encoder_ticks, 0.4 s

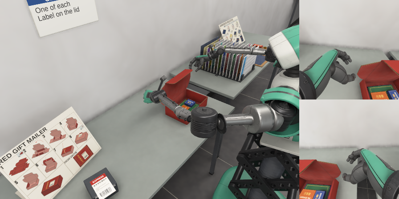R joints 73 67 -69 88 92 -34 45, 636 -291 202, 20 67 -71, 96 -29 -1, 43, tips 15 18 124, 23 75 125, 6 76 125, -10 40 66, -22 39 59. L joints 103 48 -109 80 109 -22 44, 673 154 203, 9 -69 -72, -99 -13 0, 41, tips 15 -19 124, 24 -75 125, 6 -75 125, -10 -40 67, -21 -39 59. Torso joints 251. Base. Camera 62 977 930, 50 -63 -59, -81 -59 -6
2877,2813,1264,3044,3100,1657,2560,43,15,18,124,23,75,125,6,76,125,-10,40,66,-22,39,59,3223,2596,803,2956,3286,1799,2549,41,15,-19,124,24,-75,125,6,-75,125,-10,-40,67,-21,-39,59,251,0,0,2048

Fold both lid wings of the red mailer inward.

2886,2792,1253,3070,3026,1659,2644,43,15,18,124,23,75,125,6,75,125,-10,40,66,-21,39,59,3251,2564,763,2974,3224,1824,2650,41,15,-18,124,23,-74,125,6,-75,125,-10,-41,67,-21,-39,59,251,0,0,2048
